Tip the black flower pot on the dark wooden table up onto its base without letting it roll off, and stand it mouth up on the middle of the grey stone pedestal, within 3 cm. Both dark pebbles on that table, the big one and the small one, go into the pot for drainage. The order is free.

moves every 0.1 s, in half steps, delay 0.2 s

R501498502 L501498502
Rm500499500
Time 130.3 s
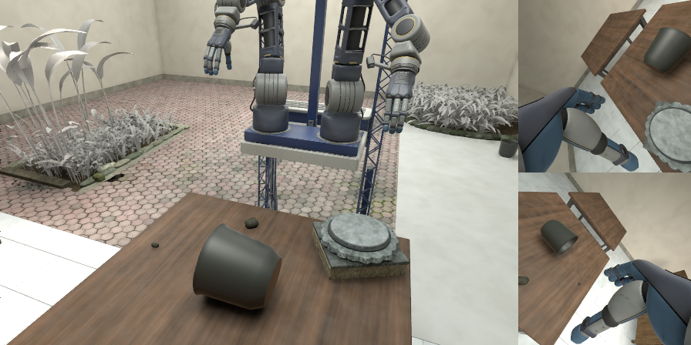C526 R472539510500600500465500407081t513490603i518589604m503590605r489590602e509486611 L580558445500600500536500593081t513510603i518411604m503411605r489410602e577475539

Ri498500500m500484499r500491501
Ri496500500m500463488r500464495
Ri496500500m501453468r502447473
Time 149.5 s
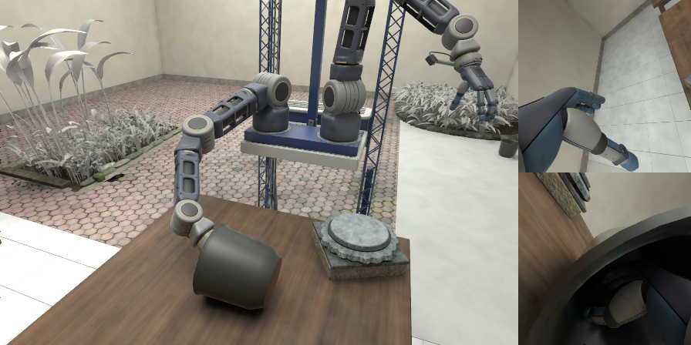C526 R493650405528589464584459464032t512515604i517562606m503559605r489556602e453588503 L640558469500600500471500596081t513510603i518411604m503411605r489410602e581475542

R498492501t500496500i500504500m500504500r500505500
R493482505502500499500t500493500i500510500m500512500r500515500
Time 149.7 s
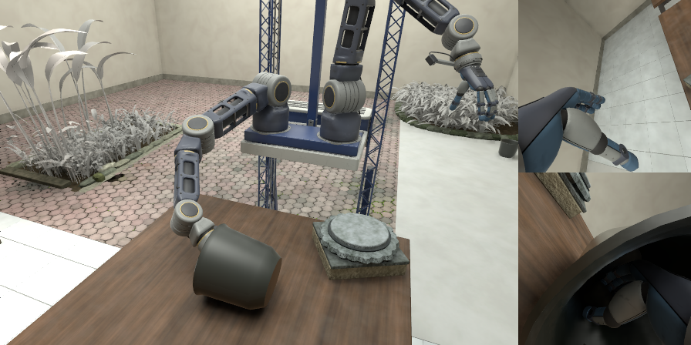C526 R493650405528589464584459464035t513513605i517562606m503559605r489556603e453588503 L640558469500600500471500596081t513510603i518411604m503411605r489410602e581475542

R481470512t500494500i500507500r500512500
R457460521502502495500t500497500r500509499
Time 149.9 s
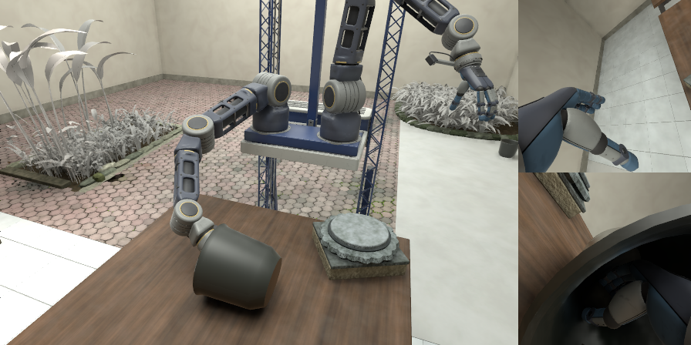C526 R493649405529589464584459464039t512512605i517565606m503562605r489560603e452587504 L640558469500600500471500596081t513510603i518411604m503411605r489410602e581475542

R433456532503504490500
R417456541503504486500
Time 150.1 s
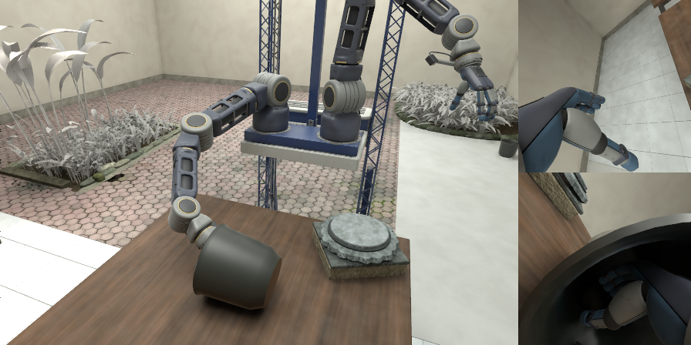C526 R488644407530589465583458463050t512507605i517570606m503570606r489570602e449585506 L640558469500600500471500596081t513510603i518411604m503411605r489410602e581475542

R410458546505504485500
R408456544506506483500t500501500
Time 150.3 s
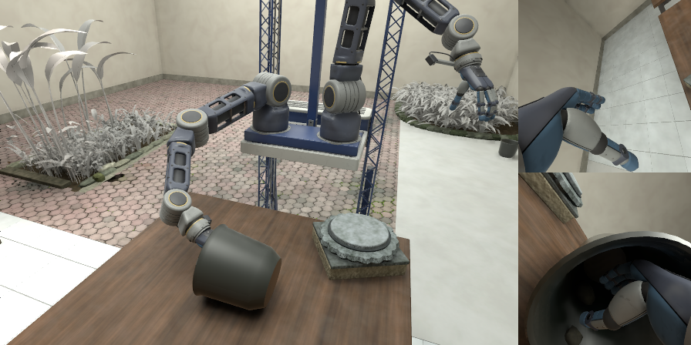C526 R480640411533588466580455461051t512507605i517570606m503571605r489571602e444583511 L640558469500600500471500596081t513510603i518411604m503411605r489410602e581475542

R415448542504506481500
R443428531498502477500
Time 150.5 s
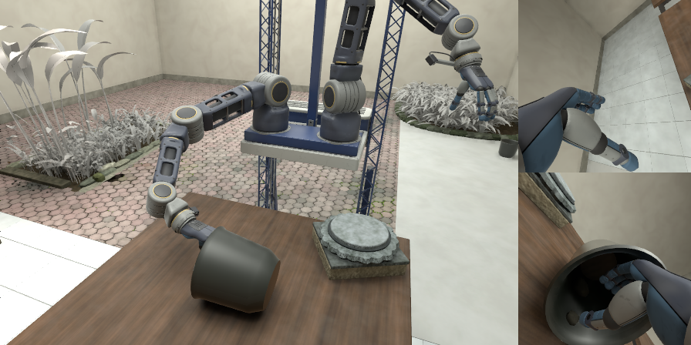C526 R473637414536587467578452459051t512507605i517570606m503571605r489571602e440582516 L640558469500600500471500596081t513510603i518411604m503411605r489410602e581475542

R475408514492500475500e483494522
R509408496488500475500
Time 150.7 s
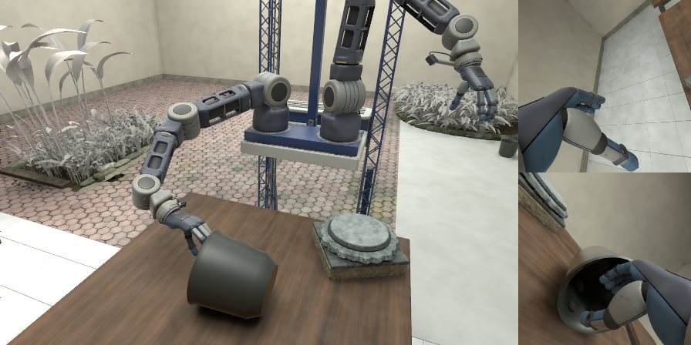C526 R463628419544583466572444458050t512508605i517570606m503571605r489571602e437581520 L640558469500600500471500596081t513510603i518411604m503411605r489410602e581475542

R531420486486500475500
R537442484488498481500
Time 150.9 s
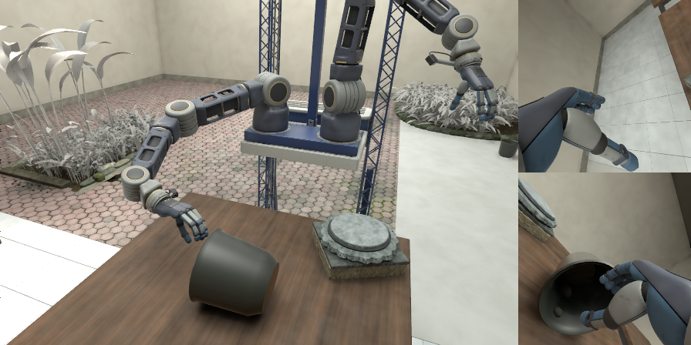C526 R464618419551577463566436460050t512508605i517570606m503571605r489571602e436580521 L640558469500600500471500596081t513510603i518411604m503411605r489410602e581475542

R529464487490498487500
R516484492
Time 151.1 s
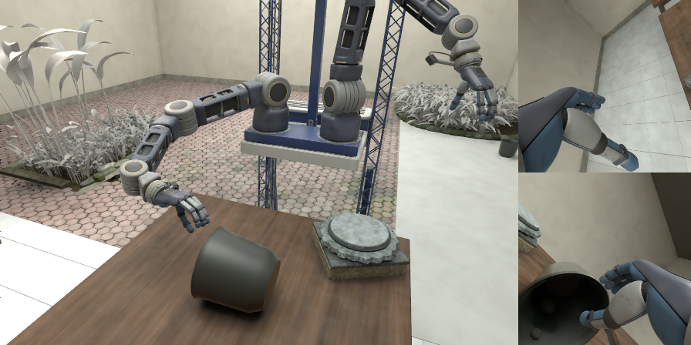C526 R468611417557571460561430463050t512508605i517570606m503571605r489571602e436581521 L640558469500600500471500596081t513510603i518411604m503411605r489410602e581475542

R506494498
hold
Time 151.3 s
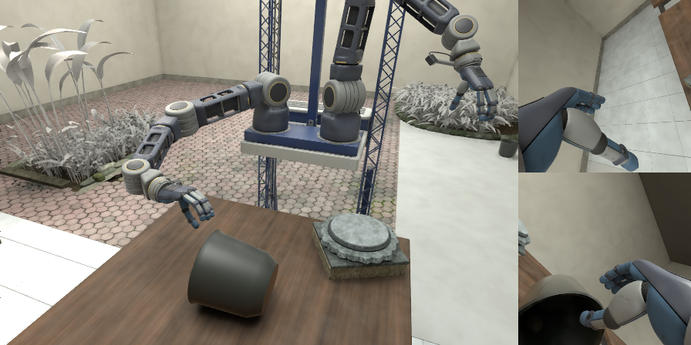C526 R470609415560569458559427465050t512508605i517570606m503571605r489571602e437581520 L640558469500600500471500596081t513510603i518411604m503411605r489410602e581475542

hold
hold
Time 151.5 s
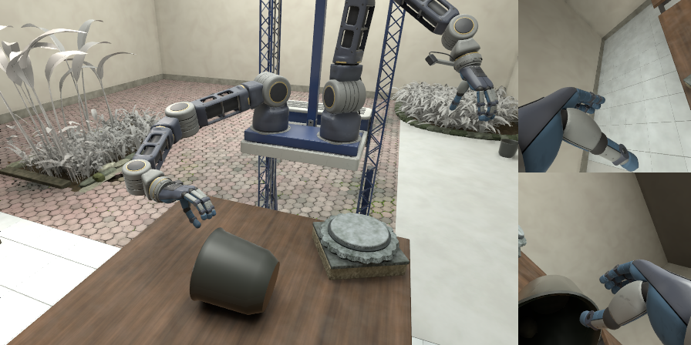C526 R470609415560569458559427465050t512508605i517570606m503571605r489571602e437581520 L640558469500600500471500596081t513510603i518411604m503411605r489410602e581475542

hold
R503500501
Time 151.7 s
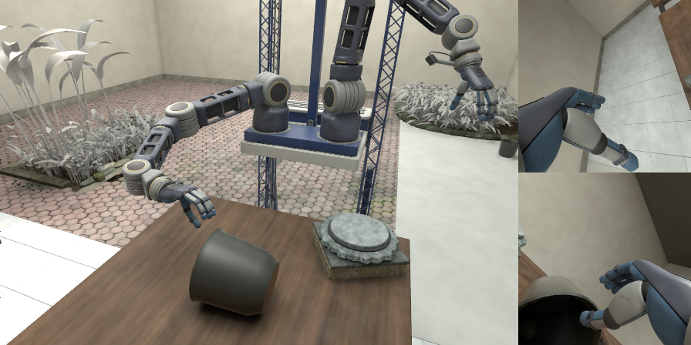C526 R470609415559569458559427465050t512508605i517570606m503571605r489571602e437581520 L640558469500600500471500596081t513510603i518411604m503411605r489410602e581475542

hold
hold
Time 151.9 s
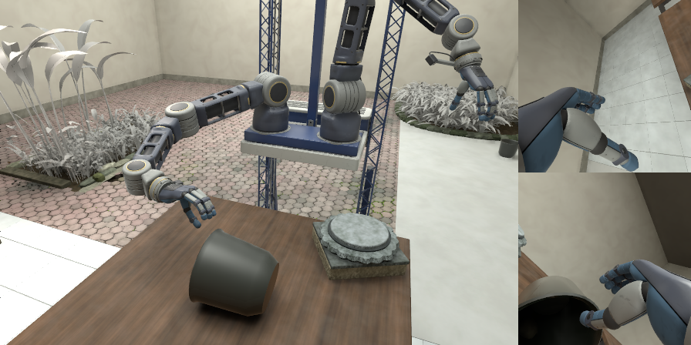C526 R470610415559569458559427465050t512508605i517570606m503571605r489571602e437581520 L640558469500600500471500596081t513510603i518411604m503411605r489410602e581475542

hold
hold
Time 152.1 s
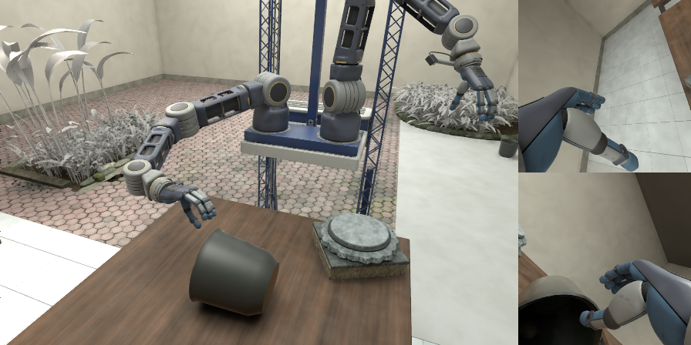C526 R470610415559569458559427465050t512508605i517570606m503571605r489571602e437582520 L640558469500600500471500596081t513510603i518411604m503411605r489410602e581475542

hold
hold
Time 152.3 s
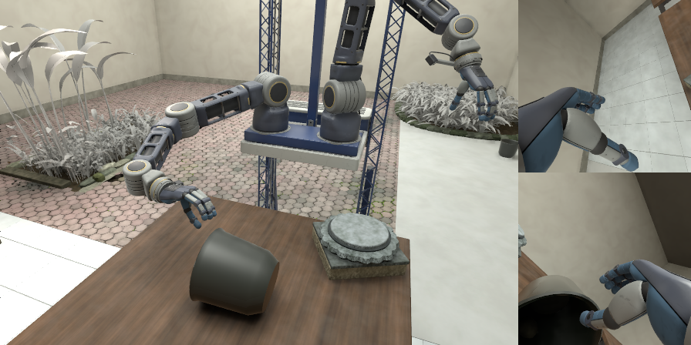C526 R470610415559569458559427465050t512508605i517570606m503571605r489571602e437582520 L640558469500600500471500596081t513510603i518411604m503411605r489410602e581475542

hold
hold
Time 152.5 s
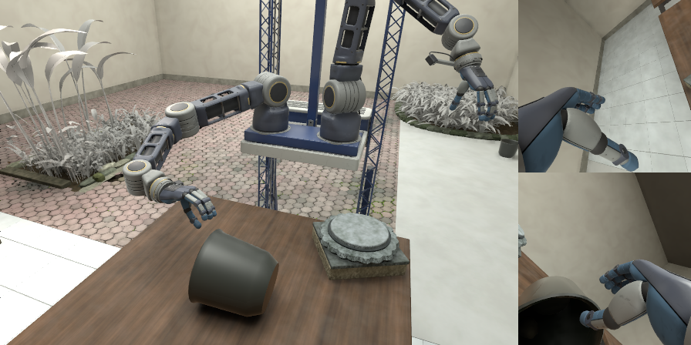C526 R470610415559569458559427465050t512508605i517570606m503571605r489571602e437582520 L640558469500600500471500596081t513510603i518411604m503411605r489410602e581475542

hold
R509504490496502495500t500505500i500496500m500495500r500495500
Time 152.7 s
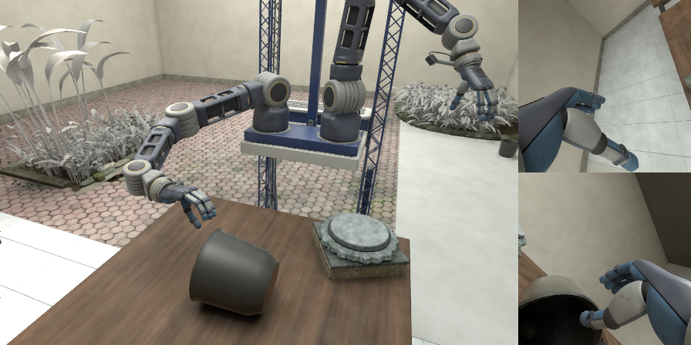C526 R470610415559569458559427465050t512508605i517570606m503571605r489571602e437582520 L640558469500600500471500596081t513510603i518411604m503411605r489410602e581475542

R518510476493504492500
R530518461489506489500i500496500m500495500r500495500
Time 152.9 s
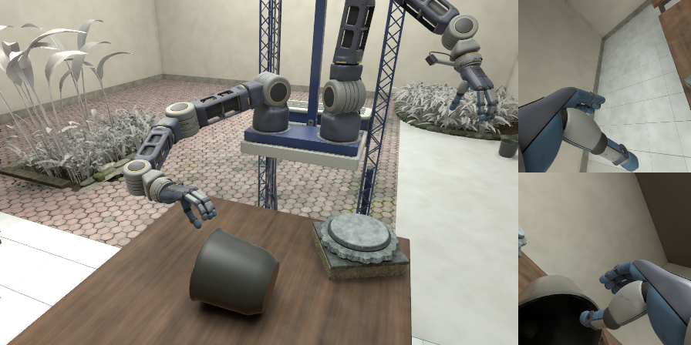C526 R470610415560568458559427465050t512508605i517570606m503571605r489571602e437583519 L640558469500600500471500596081t513510603i518411604m503411605r489410602e581475542

R538520455487506488500t500504500m500498500
R545524461489504487500t501518496i500490498m500494498
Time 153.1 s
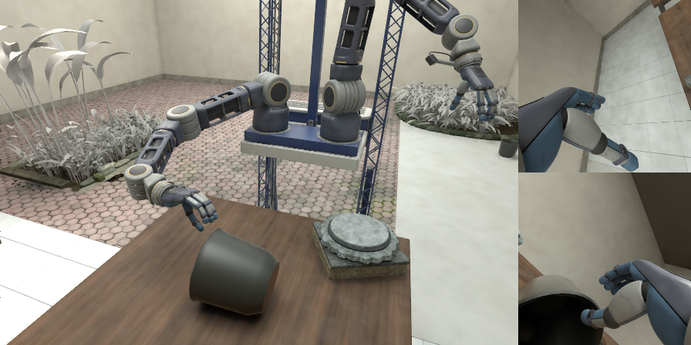C526 R472611411561565455556424467042t512512605i517567606m503567606r489567602e441586516 L640558469500600500471500596081t513510603i518411604m503411605r489410602e581475542

R543522473491502488500t501508499i500495499m500497499
R537516484492500490500t500496500i500501500m501500500
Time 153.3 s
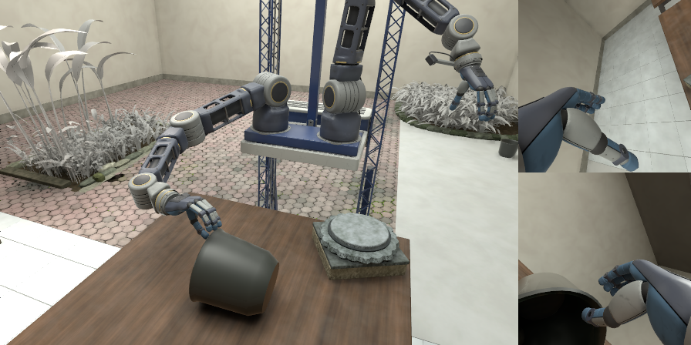C526 R478614405564559450551419470034t513518604i517564605m503564605r489565602e445591512 L640558469500600500471500596081t513510603i518411604m503411605r489410602e581475542

R531510490493500494500t500490502m500502501
R518506497497500497500t500493501m500502501
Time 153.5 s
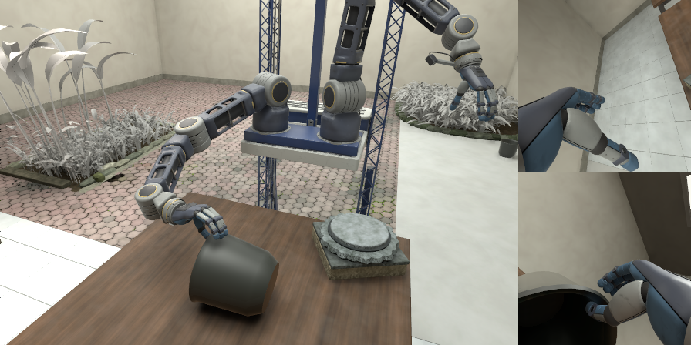C526 R481616404566555449548417472027t513522603i517560605m503562604r489565602e449594510 L640558469500600500471500596081t513510603i518411604m503411605r489410602e581475542

hold
hold
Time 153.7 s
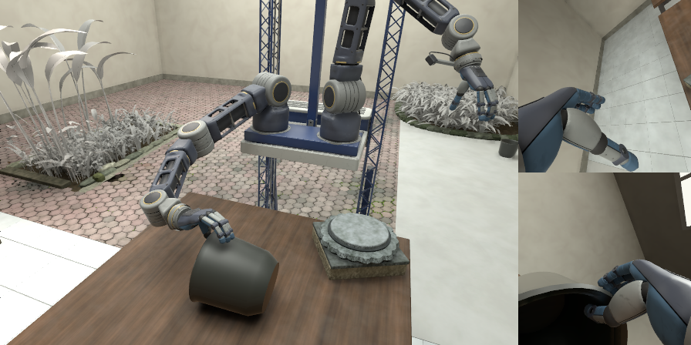C526 R484617403567553448546415473037t513514605i517564605m503564605r489565602e450595509 L640558469500600500471500596081t513510603i518411604m503411605r489410602e581475542

hold
hold
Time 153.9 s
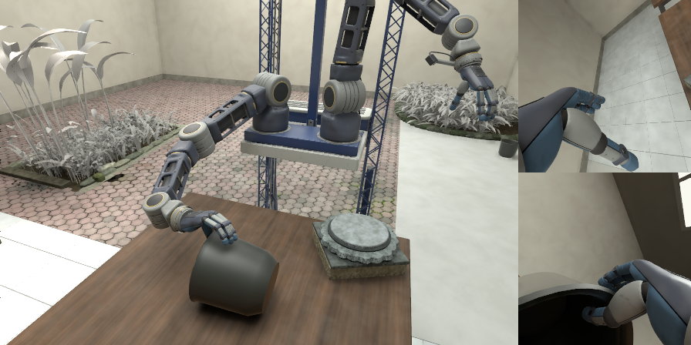C526 R484618403567553448546415474038t513514605i517564605m503565605r489565602e450596509 L640558469500600500471500596081t513510603i518411604m503411605r489410602e581475542

hold
R499496503
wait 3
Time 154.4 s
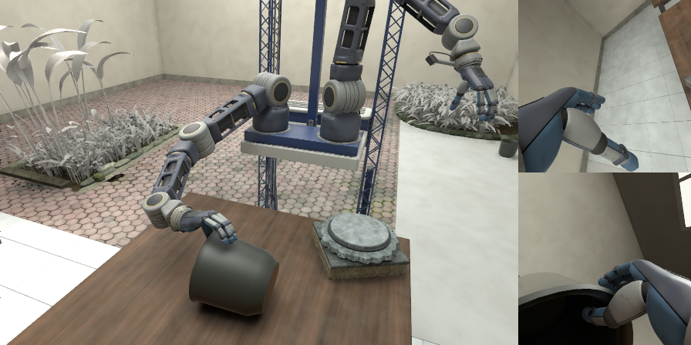C526 R484617403567553448546415473038t513514605i517564605m503565605r489565602e450595509 L640558469500600500471500596081t513510603i518411604m503411605r489410602e581475542

Rt500506500i500495500m500495500r500495500
hold
Rt500506500i500495500m500494500r500495500
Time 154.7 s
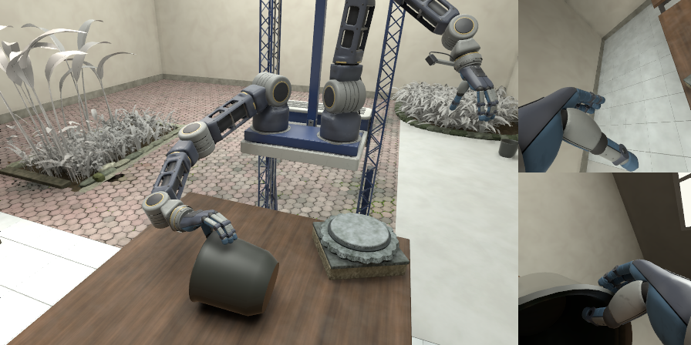C526 R484617403567553448546415473036t513515605i517563605m503564606r489564602e450595509 L640558469500600500471500596081t513510603i518411604m503411605r489410602e581475542

Rt500505500i500495500m500494500r500495500
Rt500504500i500495500m500494500r500496500
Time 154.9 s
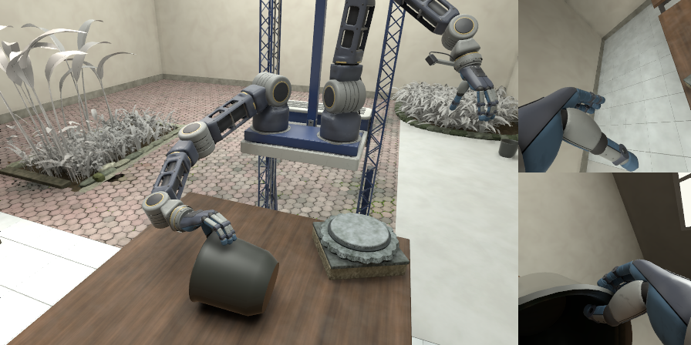C526 R484617403567553448546415473028t513519605i517560605m503560606r489561602e450595509 L640558469500600500471500596081t513510603i518411604m503411605r489410602e581475542

Rt500504500i500495500m500494500r500496500
Rt500499500i500495500m500494500r500496500
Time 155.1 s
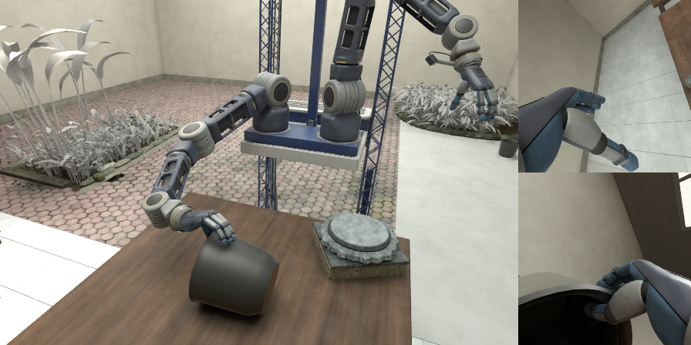C526 R484617403567553448546415473022t513522605i517557605m503556606r489558602e450595509 L640558469500600500471500596081t513510603i518411604m503411605r489410602e581475542

Ri500495500m500494500r500496500
Ri500495500m500494500r500496500
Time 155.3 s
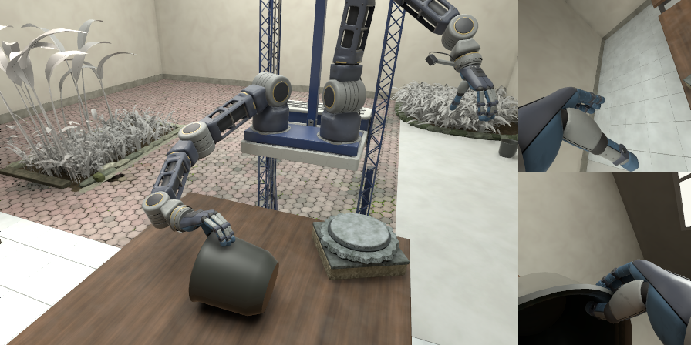C526 R484617403567553448546415474017t513522605i517553605m503551606r489555602e450595509 L640558469500600500471500596081t513510603i518411604m503411605r489410602e581475542

Ri500495500m500494500r500496500
Ri500495500m500494500r500496500
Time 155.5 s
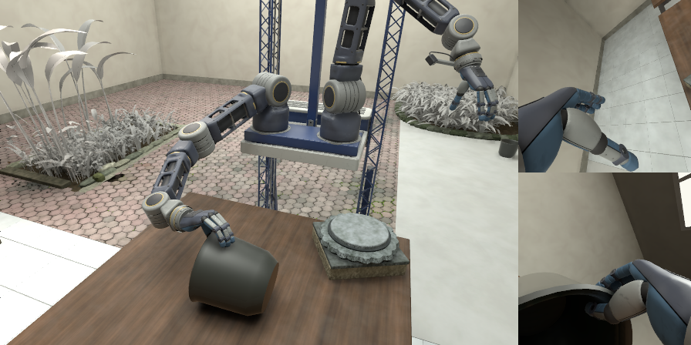C526 R484617403567553448546415474015t513521605i517550605m503547606r489552602e450595509 L640558469500600500471500596081t513510603i518411604m503411605r489410602e581475542

Ri500495500r500495500
Ri500494500m500499499r500495500
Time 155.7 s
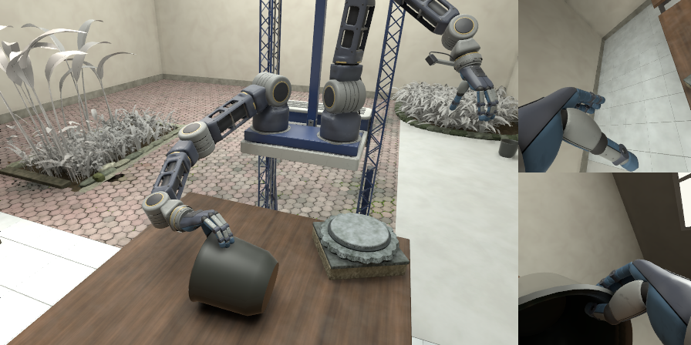C526 R484617403567553448546415474013t513521605i517548606m503545606r489550602e450595509 L640558469500600500471500596081t513510603i518411604m503411605r489410602e581475542

Rt500511498i500496498m500496498r500490500
Rt502527490i499487493m501491495
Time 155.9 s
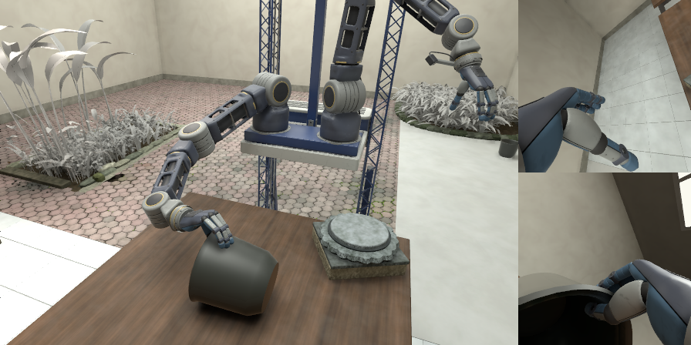C526 R484617403567553448546415474012t513521605i517545606m503544606r489547602e450595509 L640558469500600500471500596081t513510603i518411604m503411605r489410602e581475542

Rt505539480i499480487m501487492
R504496499501500504500t505537479i499477486m501485491r502492496
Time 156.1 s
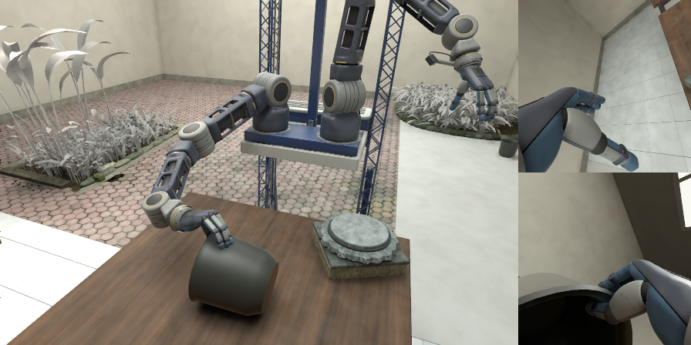C526 R484617403567553448546415474004t513527603i516544605m503544606r489542603e450595509 L640558469500600500471500596081t513510603i518411604m503411605r489410602e581475542

R514492497504500509500t505536479m501484491r502492496
R525490492505498519500
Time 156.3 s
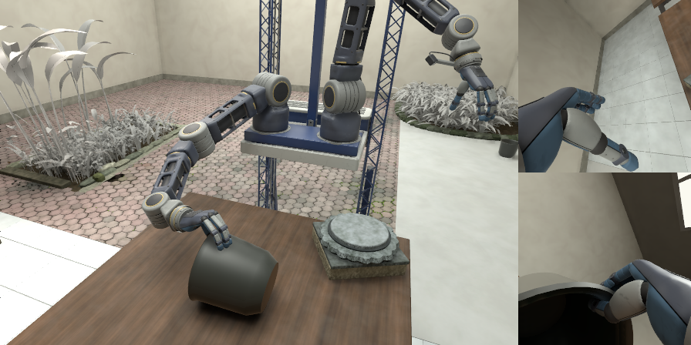C526 R485617402566554448547416474002t514528603i517542604m504544605r489541602e450595509 L640558469500600500471500596081t513510603i518411604m503411605r489410602e581475542

R535488491509498529500
R544486487509498535500
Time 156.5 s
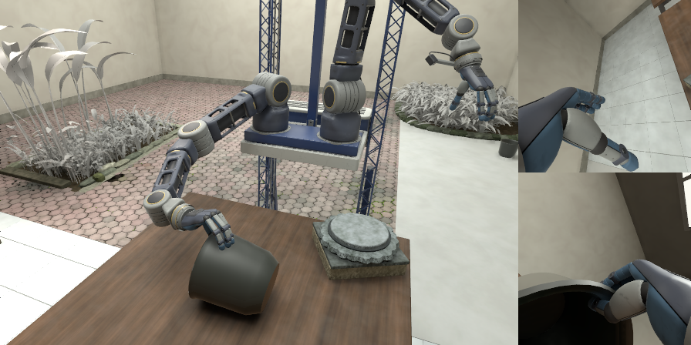C526 R486616402564557448551418473002t514528603i517543604m503543605r489540602e449593509 L640558469500600500471500596081t513510603i518411604m503411605r489410602e581475542

R549484487511498539500
R551482489512500541500
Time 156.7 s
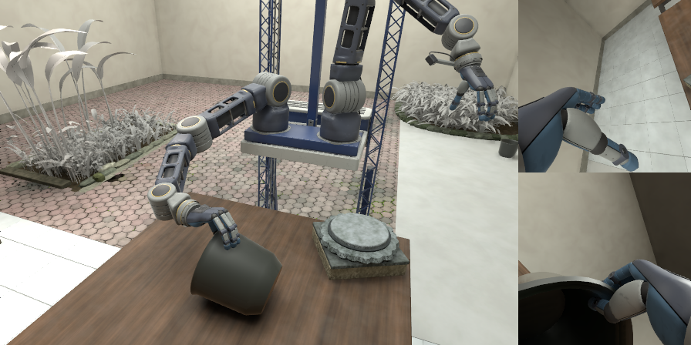C526 R492614400555568451563428471002t514528603i517543604m503543605r489539602e448587507 L640558469500600500471500596081t513510603i518411604m503411605r489410602e581475542

R553480492512500541500
R552474497513498540500
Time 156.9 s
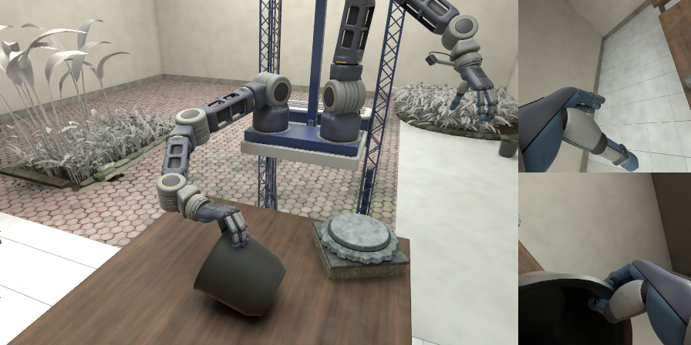C526 R496614399547575453570436469002t514528603i517543604m503543605r489539602e448579505 L640558469500600500471500596081t513510603i518411604m503411605r489410602e581475542

R555464502513498540500
R560460506513500540500
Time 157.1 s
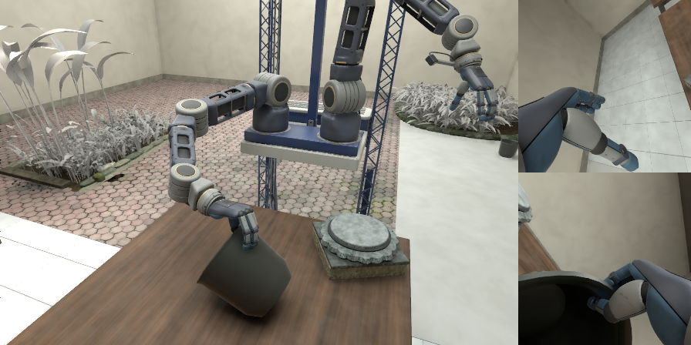C526 R501613398537582457579448467002t515528603i517543604m503542605r489538601e450570503 L640558469500600500471500596081t513510603i518411604m503411605r489410602e581475542

R565458511511500539500
R570458515513500538500t501537478m501489493r501498499
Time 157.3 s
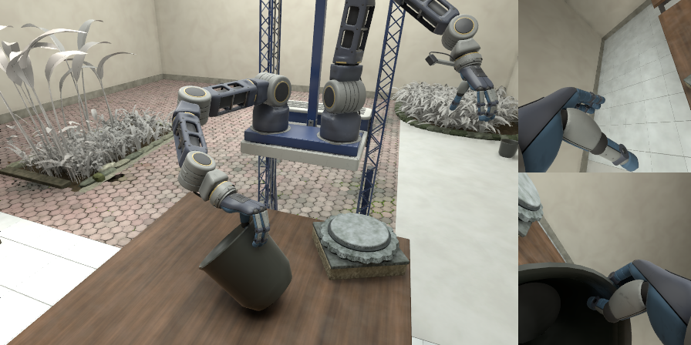C526 R508609399521590462587464465001t516528603i517542604m503540604r490536600e453558500 L640558469500600500471500596081t513510603i518411604m503411605r489410602e580475542

R574456520515504537500
R582450524515508537500
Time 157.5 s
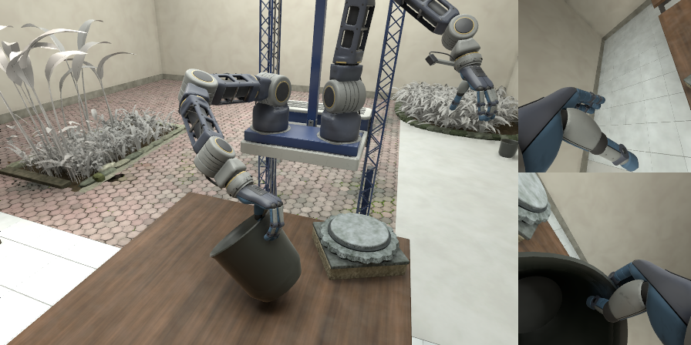C526 R516606400509593466590478464000t517528603i517543604m504540604r490535600e459546497 L640558469500600500471500596081t513510603i518411604m503411605r489410602e581475542

R588448528515510537500t499536479r501498499
R592446533516512535500
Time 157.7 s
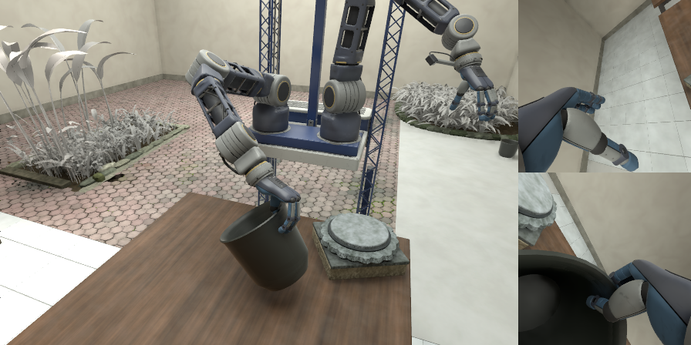C526 R524602403496595470591491460001t517528603i517543604m504540604r490535600e470532495 L640558469500600500471500596081t513510603i518411604m503411605r489410602e581475542

R595450536517514532500
R597456540516516530500t498536479i498477486r499500500
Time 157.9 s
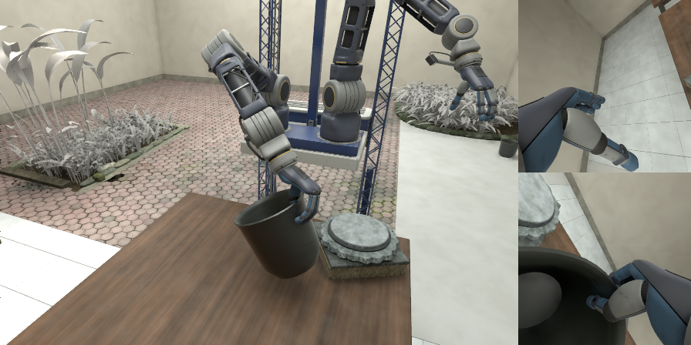C526 R531599406487596474590501457001t517528603i517543605m504540605r491534599e484520495 L640558469500600500471500596081t513510603i518411604m503411605r489410602e581475542

R600464541515518527500
R601474540516518524500
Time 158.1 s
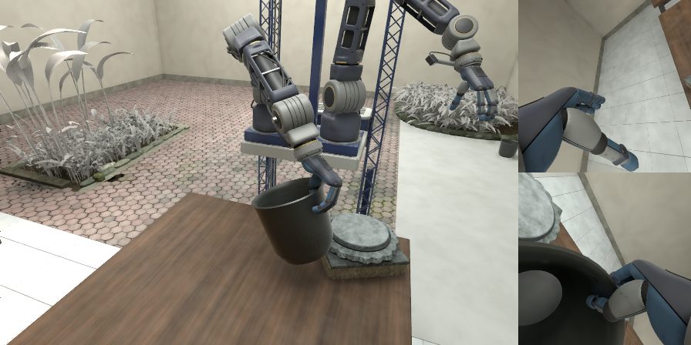C526 R543594411473595482586515451001t518529603i517544605m504540605r491534599e499512496 L640558469500600500471500596081t513510603i518411604m503411605r489410602e581475542

R601484540515518522500t497535479i498476485
R602494542514520520500
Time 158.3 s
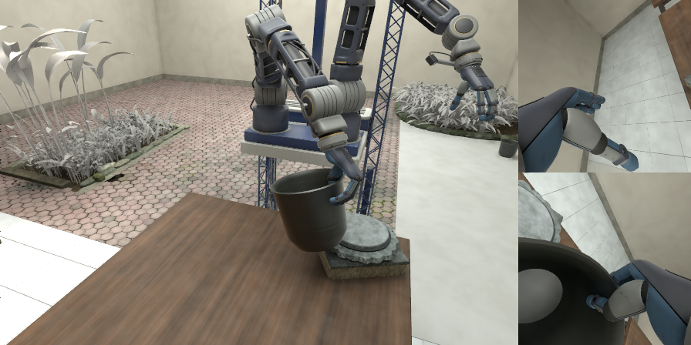C526 R551593414467594487582521447001t518529603i517544605m504540605r490534599e512509498 L640558469500600500471500596081t513510603i518411604m503411605r489410602e581475542

R602502542515522518500
R600508541514520514500t495534480r501500500
